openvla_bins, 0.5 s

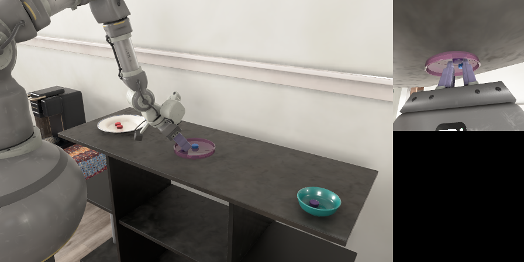R -39 45 1127, 56 63 53, -41 -35 84, 22. Camera 1137, -1 -92 -38

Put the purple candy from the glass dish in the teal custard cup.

154 97 87 128 150 137 33
